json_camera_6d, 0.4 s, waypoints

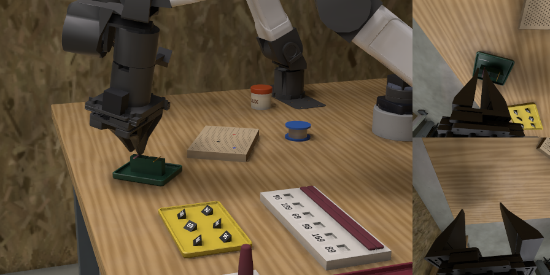R -136 -154 1293, 2 96 29, 39 26 -88, 75. L -102 12 1021, -16 89 42, 90 31 -31, 12. Camera 373, 0 -95 -31
{"right": {"position": [-0.136, -0.154, 1.293], "rotation": [0.919, -0.134, 0.370, 0.393, 0.263, -0.881], "gripper": 0.075}, "left": {"position": [-0.102, 0.012, 1.021], "rotation": [0.403, -0.333, 0.853, 0.901, 0.307, -0.306], "gripper": 0.012}}

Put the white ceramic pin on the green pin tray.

{"right": {"position": [-0.136, -0.154, 1.293], "rotation": [0.919, -0.134, 0.370, 0.393, 0.263, -0.881], "gripper": 0.075}, "left": {"position": [-0.101, 0.009, 1.019], "rotation": [0.403, -0.334, 0.852, 0.902, 0.303, -0.307], "gripper": 0.012}}
